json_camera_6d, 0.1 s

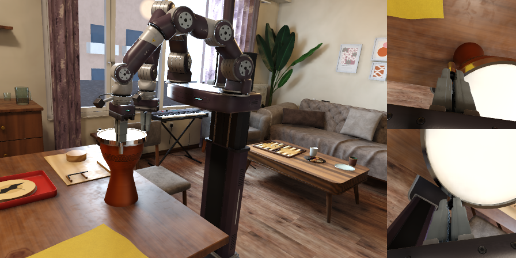R -197 -5 1129, -8 97 23, -99 -10 7, 8. L -254 32 963, -8 96 25, -66 -24 71, 8. Base. Camera 575, 8 -97 -24
{"right": {"position": [-0.197, -0.005, 1.129], "rotation": [-0.091, 0.227, -0.970, -0.993, -0.096, 0.071], "gripper": 0.008}, "left": {"position": [-0.254, 0.032, 0.963], "rotation": [-0.748, 0.112, -0.655, -0.659, -0.242, 0.712], "gripper": 0.008}, "base": [0.000, 0.000, 0.000]}

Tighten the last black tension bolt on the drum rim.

{"right": {"position": [-0.197, -0.005, 1.129], "rotation": [-0.089, 0.230, -0.969, -0.993, -0.096, 0.068], "gripper": 0.000}, "left": {"position": [-0.253, 0.033, 0.962], "rotation": [-0.745, 0.113, -0.658, -0.663, -0.241, 0.709], "gripper": 0.000}, "base": [0.000, 0.000, 0.000]}
